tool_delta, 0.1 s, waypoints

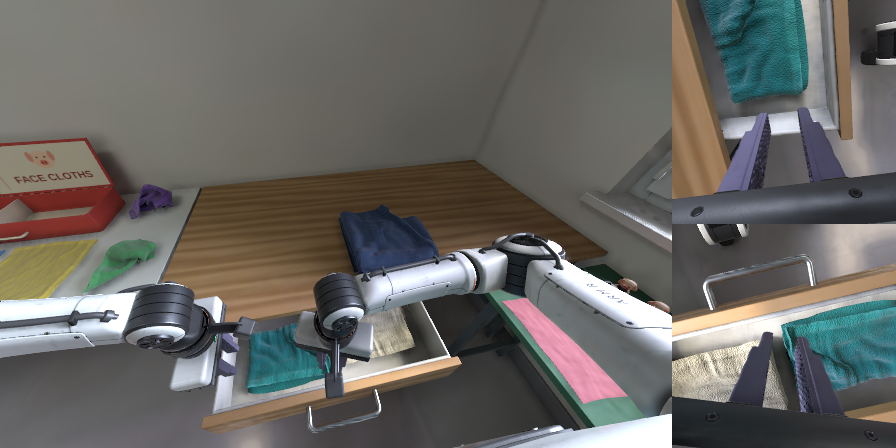R -10 546 159, -5 100 -1, -98 -5 17, 26. L -222 529 160, -2 99 10, 19 10 -98, 32. Base. Head -12 42. Camera 1368, 0 67 74, 100 0 0

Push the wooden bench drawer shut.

R509493500503500518502 L495498490500500500504 B500500500 E501500
